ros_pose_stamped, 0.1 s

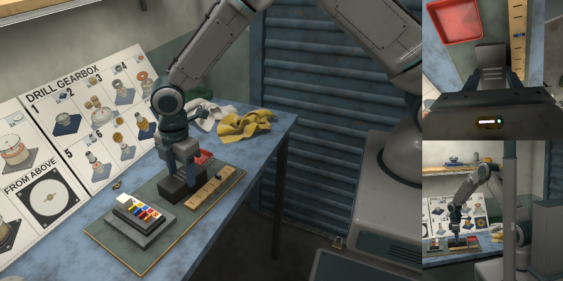R 564 195 50, -1 0 -100, -96 28 1, 57. Base. Camera 196 680 557, 41 -72 -56, -89 -45 -7
pose: {position: {x: 0.5640, y: 0.1946, z: 0.0504}, orientation: {x: 0.602, y: -0.799, z: 0.000, w: 0.004}}
gripper: {position: 0.0572}
base: {forward: 0.0000, left: 0.0000, turn_left: 0.000}

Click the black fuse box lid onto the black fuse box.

pose: {position: {x: 0.5644, y: 0.1942, z: 0.0578}, orientation: {x: 0.601, y: -0.799, z: 0.000, w: 0.004}}
gripper: {position: 0.0472}
